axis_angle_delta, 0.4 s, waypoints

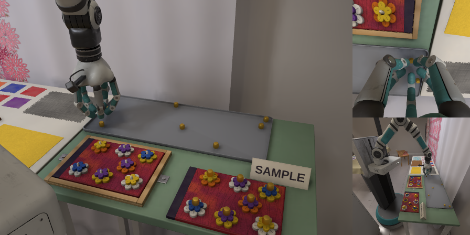R 486 284 55, 0 0 -100, 47 88 0, 24, tips 0 -20 146, 19 -6 146, 12 16 146, -12 16 147, -19 -6 146. Base. Camera 65 -366 491, 63 56 -53, 65 -76 -3

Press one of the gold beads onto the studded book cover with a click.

position: 0.0 0.1 -0.8; rotation: 0.69 -0.73 0.06 0.1; gripper: 2.4; thumb: 0.0 0.0 0.0; index: 0.0 0.0 0.0; middle: 0.0 0.0 0.0; ring: -0.1 0.0 0.0; little: 0.0 0.0 0.0
base: 0.0 0.0 0.0
